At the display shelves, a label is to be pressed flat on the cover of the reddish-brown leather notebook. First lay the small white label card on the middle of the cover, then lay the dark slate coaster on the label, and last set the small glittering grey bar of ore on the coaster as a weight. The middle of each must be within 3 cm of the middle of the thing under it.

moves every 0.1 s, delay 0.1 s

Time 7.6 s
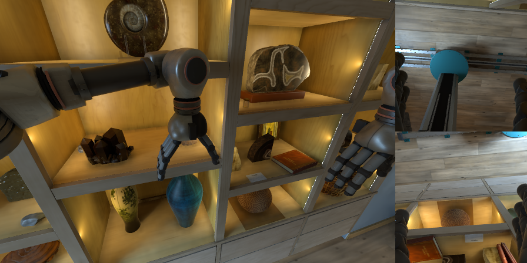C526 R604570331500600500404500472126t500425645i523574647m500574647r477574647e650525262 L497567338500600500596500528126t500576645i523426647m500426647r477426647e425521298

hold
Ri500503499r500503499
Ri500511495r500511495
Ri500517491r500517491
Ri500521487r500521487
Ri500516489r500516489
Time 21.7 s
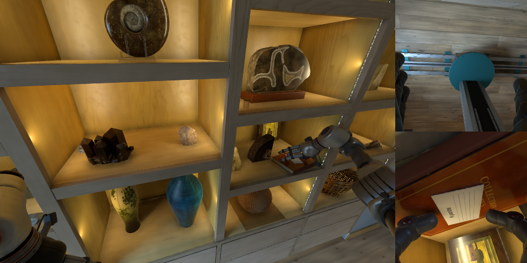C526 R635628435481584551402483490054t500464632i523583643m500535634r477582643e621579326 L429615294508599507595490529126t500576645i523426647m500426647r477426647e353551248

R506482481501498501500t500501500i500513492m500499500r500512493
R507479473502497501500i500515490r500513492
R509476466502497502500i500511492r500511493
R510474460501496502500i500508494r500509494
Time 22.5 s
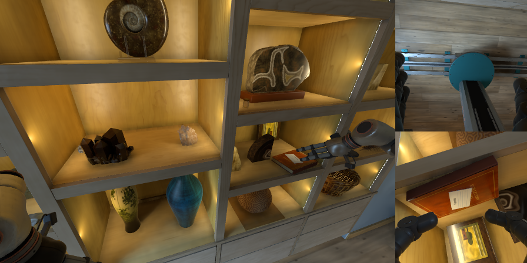C526 R641609408475582552403482482053t500464633i523602630m500535634r477601630e647571296 L429615294508599507595490529126t500576645i523426647m500426647r477426647e353551248

R505474456496497499500
R503474457496498498500
R502474459496498498500
R502477466496498498500
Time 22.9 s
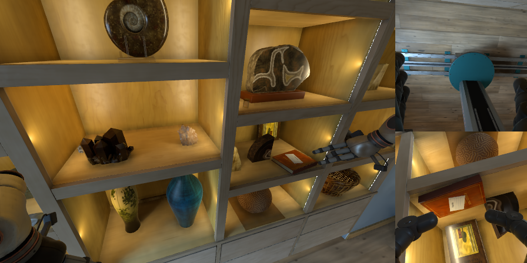C526 R643598388475585547404483479053t500464633i523602629m500535634r477602629e654553278 L429615294508599507595491529126t500576645i523426647m500426647r477426647e353551248

R501483476497499499500
R501491488498499500500
R501498497
hold
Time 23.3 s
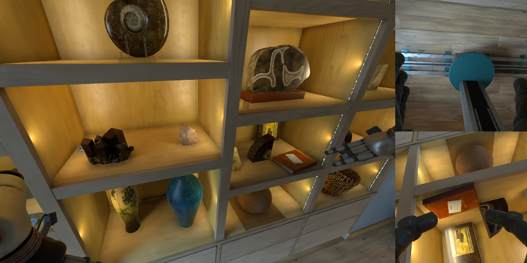C526 R644590377476587543404485478053t500464633i523602629m500535634r477602629e655543269 L429615294508599508595490529126t500576645i523426647m500426647r477426647e353551249

hold
hold
Rt500495504i500496503m500505504r500496503
Rt500484511i500487509m500517511r500487509
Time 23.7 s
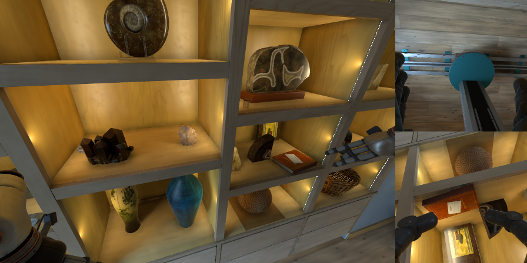C526 R644590377476587543404484478054t500464633i523602629m500535634r477602629e655544269 L429615294508599507595491529126t500576645i523426647m500426647r477426647e353551248

Rt500473513i500479514m500527512r500478514
Rt500470509i500477514m500531508r500477514
Rt500476503i500483509m500519503r500483509
Rt500486499m500509500
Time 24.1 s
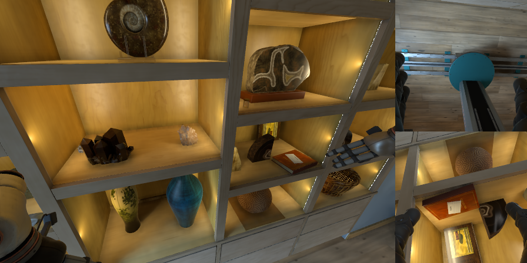C526 R644590377476587543404484478115t500434646i523580644m500567647r477580644e655544269 L429615294508599507595491529126t500576645i523426647m500426647r477426647e353551248

Rm500504499
Rt500497499
hold
B500496501
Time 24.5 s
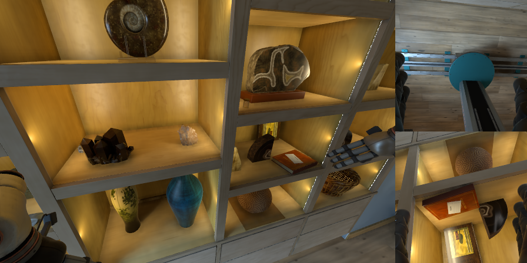C526 R644590377476587543404484478126t500425645i523574646m500573647r477574646e655544269 L429615294508599507595491529126t500576645i523426647m500426647r477426647e353551248

B500490501
B500482502
B500474503
B500467505
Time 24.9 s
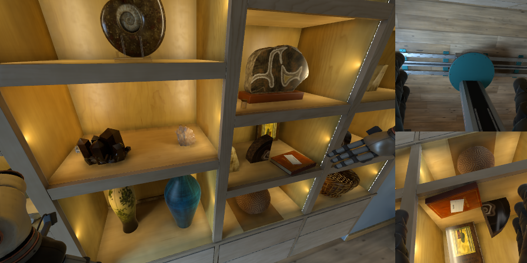C526 R644590377476587543404485478126t500424645i523574646m500573646r477574646e654544269 L429615294508599508595490529126t500576645i523426647m500426647r477426647e352551248

B500461506
B500455506
B500450507
B499445508
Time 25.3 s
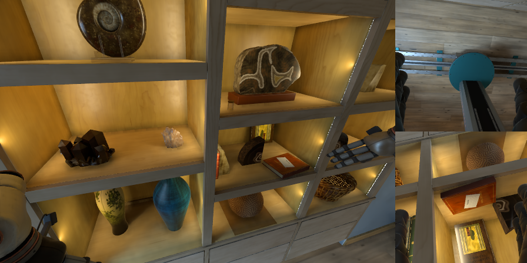C526 R644590377476587543404485478126t500424645i523574646m500573646r477574646e653544268 L429615294508599508595490529126t500576645i523426647m500426647r477426647e351551248

B499440508
B499437508
B498434509
B497432510
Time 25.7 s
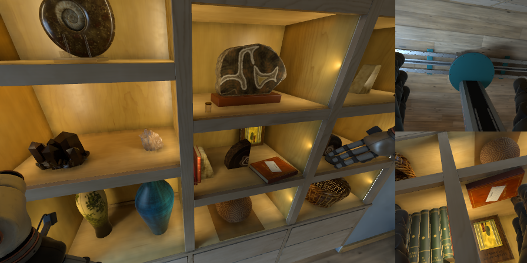C526 R644590377476587543404485478126t500424645i523574646m500573646r477574646e651544268 L429615294508599507595490529126t500576645i523426647m500426647r477426647e349551248

B496431510
B497430509
B496430509
B495432509
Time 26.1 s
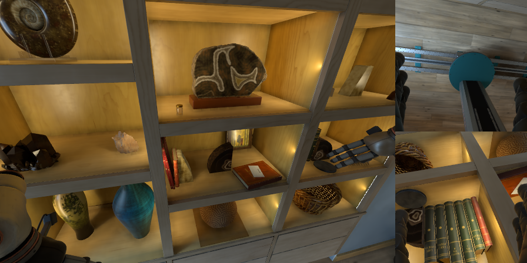C526 R644590377476587543404485478126t500424645i523574646m500573646r477574646e651544268 L429615294508599508595490529126t500576645i523426647m500426647r477426647e349551248

B495434509
B495436509
B495439509
B494444508
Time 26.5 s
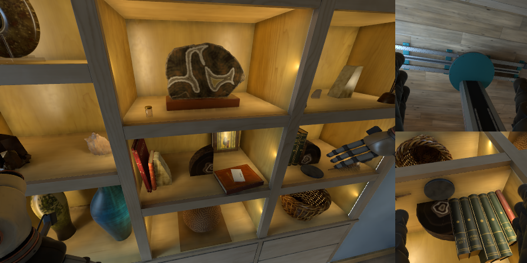C526 R644590377476587543404484478126t500424645i523574646m500573646r477574646e651544268 L429615294508599508595491529126t500576645i523426647m500426647r477426647e349551249

B495449507
B495454506
B495460506
B496466505
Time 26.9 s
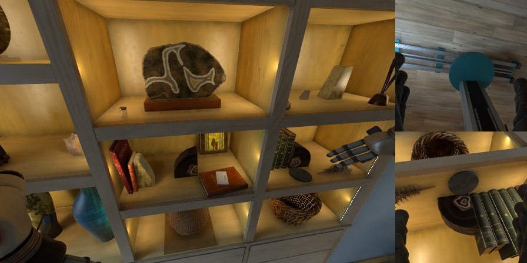C526 R644591377476587543404484478126t500424645i523574646m500573646r477574646e652544268 L429615294507599507595491529126t500576645i523426647m500426647r477426647e350551248

B497473504
B498480503
B498487502
B499494500
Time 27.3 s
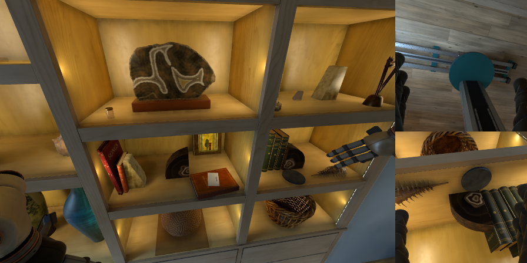C526 R644591377476587543404484478126t500424645i523574646m500573646r477574646e653544269 L429615294507599507595491529126t500576645i523426647m500426647r477426647e352551248

hold
hold
hold
hold
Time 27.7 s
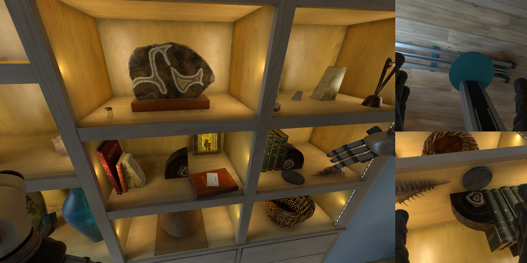C526 R644590377476587543404485478126t500424645i523574646m500573646r477574646e655544269 L429615294508599507595490529126t500576645i523426647m500426647r477426647e353551248

hold
hold
hold
hold
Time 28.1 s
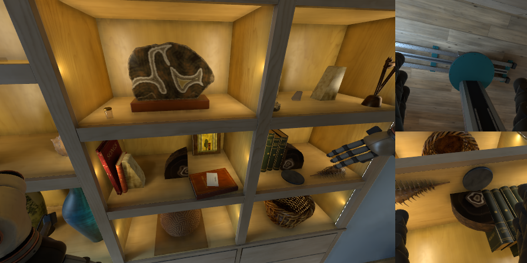C526 R644590377476587543404484478126t500424645i523574646m500573646r477574646e655544269 L429615294508599507595491529126t500576645i523426647m500426647r477426647e353551248

R500501500 L500501500
R500505500e500504500 L500504500e500504500
R500510500e500510500 L500510500e500510500
R500515500e500516500 L500516500e500516500
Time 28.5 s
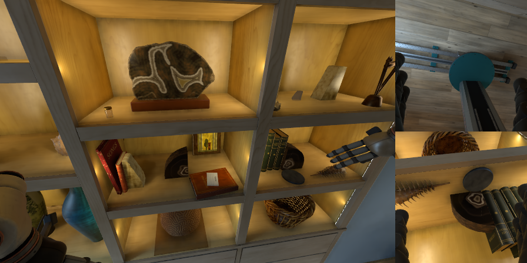C526 R644591377476587543404485478126t500424645i523574646m500573646r477574646e655543269 L429616294508599507595491529126t500576645i523426647m500426647r477426647e353551249

R500520500e500519500 L500520500e500520500
R500525500e500521500 L500524500e500522500
R500526500e500522500 L500525500e500523500
R500524500e500522500 L500524500e500523500
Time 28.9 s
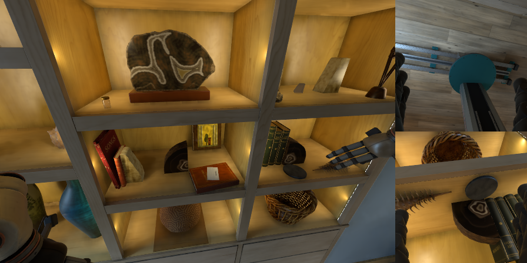C526 R644592377476587543404485478126t500424645i523574646m500573646r477574646e655542269 L429617294508599507595491529126t500576645i523426647m500426647r477426647e353551248

R500521500e500522500 L500521500e500522500
R500520500e500521500 L500520500e500521500
R500520500e500521500 L500520500e500520500
R500520500e500521500 L500520500e500520500
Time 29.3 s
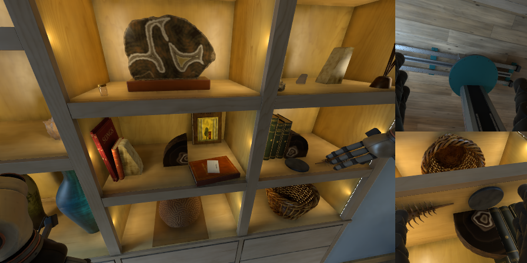C526 R644592377476587543404484478126t500424645i523574646m500573646r477574646e655543269 L429617294508599507595491529126t500576645i523426647m500426647r477426647e353551249

R500520500e500521500 L500520500e500521500
R500520500e500520500 L500520500e500521500
R500520500e500520500 L500520500e500520500
R500520500e500520500 L500520500e500520500
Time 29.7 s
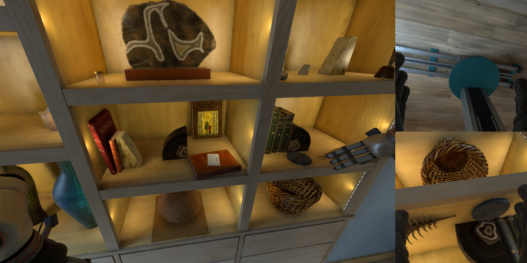C526 R644592377476587543404484478126t500424645i523574646m500573646r477574646e655543269 L429617294508599507595491529126t500576645i523426647m500426647r477426647e353551248

R500520500e500520500 L500520500e500520500
R500519500e500520500 L500519500e500519500
R500519500e500520500 L500519500e500519500
R500518500e500519500 L500519500e500519500
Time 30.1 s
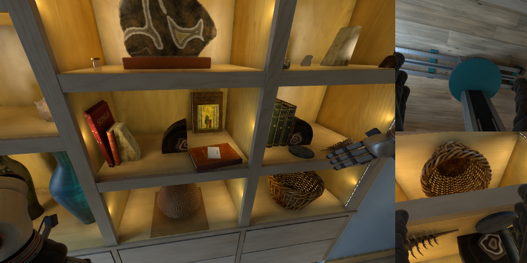C526 R644592377476587543404484478126t500424645i523574646m500573646r477574646e655543269 L429617294508599507595491529126t500576645i523426647m500426647r477426647e353551248

R500515500e500518500 L500515500e500517500
R500510500e500515500 L500509500e500513499
L500504500
hold
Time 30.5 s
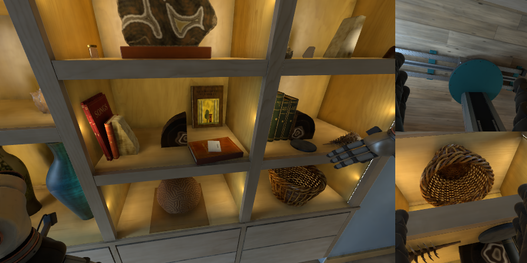C526 R644590377476587543404484478126t500424645i523574646m500573646r477574646e655543269 L429615294508599507595491529126t500576645i523426647m500426647r477426647e353551248

hold
hold
hold
R489488502499500498500t500503500i500497500m500497500r500497500
R476475504497499495500t500506500i500495500m500495500r500495500
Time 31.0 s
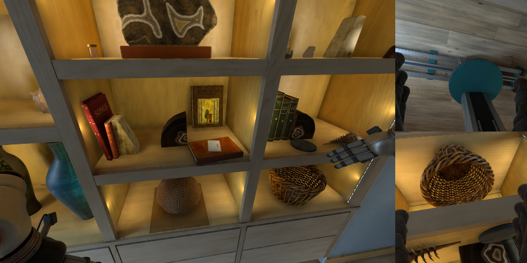C526 R644590377476587543404484478126t500424645i523574647m500573646r477574646e655544269 L429615294508599507595491529126t500576645i523426647m500426647r477426647e353552248

R463470507497497494500i500495500m500495500r500495500
R458473510497497494500t500504500i500498500m500499500r500498500
R464485513498497495500t500508502i500496501m500496501r500496501e493501527
R472495517498498497500t500501500i500498500m500499500r500499500e489483522
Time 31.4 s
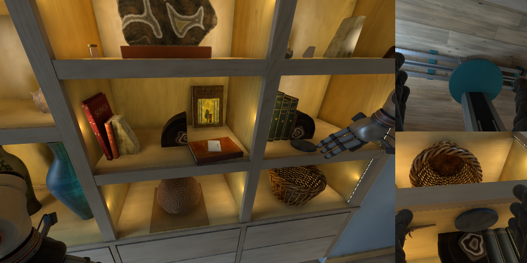C526 R630579380483591538403492475121t500430645i523569647m500568647r477568647e653544277 L429615294508599507595491529126t500576645i523426647m500426647r477426647e353552249

R475499520499497498500t500506502i500496501m500496501r500496501e484466520
R481508526498496498500t500498499i500501499m500500499r500500499
R490518533496496497500i500501499
R498522532494496497500
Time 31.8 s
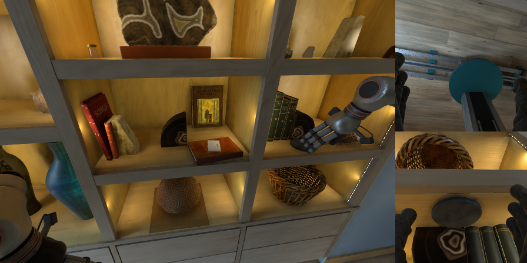C526 R619579389486593534404496471114t500434646i523566647m500565647r477566647e646533288 L429615294507599508595491529126t500576645i523426647m500426647r477426647e353552249

R501516526494495497500m500501500r500501500
R502508517494495496500
R501503511494496496500
R500502509495496497500
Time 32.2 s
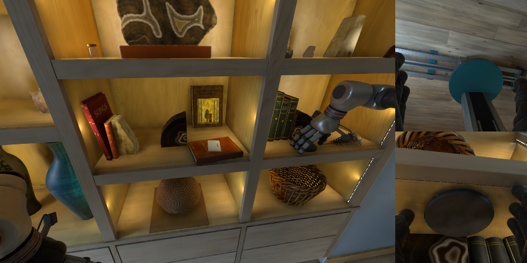C526 R618587399489597523406497465118t500431645i523567646m500567646r477567646e635527303 L429615294507599507595491529126t500576645i523426647m500426647r477426647e353552248

R499502508495496497500
R500501506495496497500
R500500505496496497500
R499499504496497497500
